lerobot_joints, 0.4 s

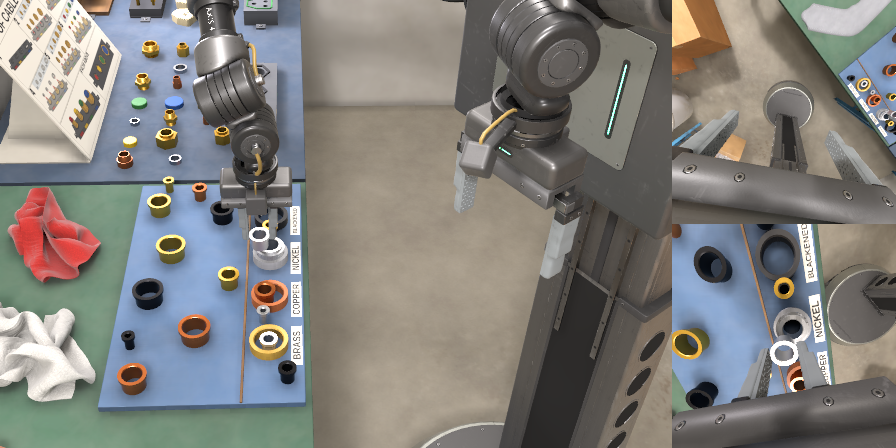R joints 81 57 -120 123 -64 -23 -84, 338 -381 90, -4 -6 -100, -83 55 0, 33. L joints 133 24 -96 131 -70 36 -158, 363 136 465, 0 0 -100, 0 -100 0, 110. Torso joints 904. Camera 895 547 1020, -47 -60 -65, -80 60 2
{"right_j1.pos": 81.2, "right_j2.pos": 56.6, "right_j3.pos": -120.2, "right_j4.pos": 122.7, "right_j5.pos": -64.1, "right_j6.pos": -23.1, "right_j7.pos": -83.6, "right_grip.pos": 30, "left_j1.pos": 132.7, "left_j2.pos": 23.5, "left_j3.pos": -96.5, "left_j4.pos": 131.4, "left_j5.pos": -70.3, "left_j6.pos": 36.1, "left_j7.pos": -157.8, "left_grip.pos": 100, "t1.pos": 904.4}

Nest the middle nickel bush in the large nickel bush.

{"right_j1.pos": 79.3, "right_j2.pos": 57.6, "right_j3.pos": -121.0, "right_j4.pos": 125.0, "right_j5.pos": -63.9, "right_j6.pos": -26.1, "right_j7.pos": -82.7, "right_grip.pos": 21, "left_j1.pos": 132.7, "left_j2.pos": 23.5, "left_j3.pos": -96.4, "left_j4.pos": 131.5, "left_j5.pos": -70.3, "left_j6.pos": 36.1, "left_j7.pos": -157.7, "left_grip.pos": 100, "t1.pos": 904.5}
